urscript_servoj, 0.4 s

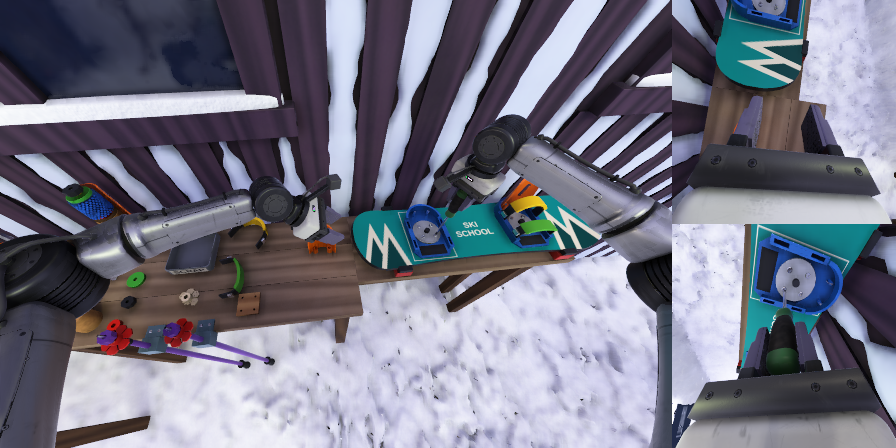R joints 85 53 -79 87 87 -96 97, 576 -361 226, 0 0 -100, 89 46 0, 29. L joints 87 27 -95 95 109 -44 -32, 536 -35 207, 0 -71 -71, -100 0 0, 50. Torso joints 302. Base. Head -6 55. Camera 232 -8 661, 57 -6 -82, -11 -99 0
servoj([1.4851, 0.9260, -1.3866, 1.5259, 1.5114, -1.6811, 1.6851]) # right
rq_move(177) # right
servoj([1.5263, 0.4719, -1.6497, 1.6610, 1.9048, -0.7635, -0.5530]) # left
rq_move(119) # left
set_torso([0.302])
set_base([0.000, 0.000, 0.0000])
set_head([-0.1068, 0.9598])

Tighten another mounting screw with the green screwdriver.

servoj([1.4865, 0.9257, -1.3918, 1.5207, 1.5155, -1.6762, 0.7291]) # right
rq_move(254) # right
servoj([1.5249, 0.4717, -1.6504, 1.6606, 1.9039, -0.7623, -0.5537]) # left
set_torso([0.303])
set_base([0.000, 0.000, -0.0003])
